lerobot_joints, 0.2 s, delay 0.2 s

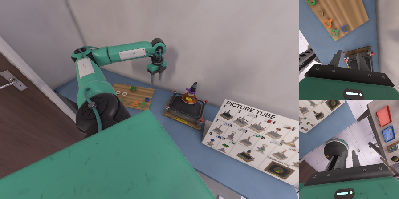R joints 121 63 -104 123 -71 95 -131, 454 -291 339, 1 0 -100, 17 -99 0, 18. L joints 102 93 -96 117 -88 96 118, 418 520 241, 1 0 -100, 100 8 1, 51. Torso joints 632. Base. Head 59 47. Camera 95 69 643, 35 58 -73, 86 -52 0
{"right_j1.pos": 121.3, "right_j2.pos": 62.9, "right_j3.pos": -103.5, "right_j4.pos": 122.8, "right_j5.pos": -71.0, "right_j6.pos": 94.5, "right_j7.pos": -130.9, "right_grip.pos": 16, "left_j1.pos": 102.2, "left_j2.pos": 93.0, "left_j3.pos": -95.6, "left_j4.pos": 116.8, "left_j5.pos": -87.8, "left_j6.pos": 95.5, "left_j7.pos": 118.4, "left_grip.pos": 46, "t1.pos": 632.1, "forward.pos": 0.0, "left.pos": 0.0, "turn_left.pos": 0.0, "pan.pos": 59.0, "tilt.pos": 46.9}

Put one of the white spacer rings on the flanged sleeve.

{"right_j1.pos": 121.1, "right_j2.pos": 62.9, "right_j3.pos": -103.6, "right_j4.pos": 122.8, "right_j5.pos": -71.1, "right_j6.pos": 94.4, "right_j7.pos": -130.9, "right_grip.pos": 16, "left_j1.pos": 102.7, "left_j2.pos": 104.5, "left_j3.pos": -102.6, "left_j4.pos": 115.5, "left_j5.pos": -92.9, "left_j6.pos": 90.6, "left_j7.pos": 105.1, "left_grip.pos": 46, "t1.pos": 633.3, "forward.pos": 0.0, "left.pos": 0.0, "turn_left.pos": 0.0, "pan.pos": 58.8, "tilt.pos": 46.9}
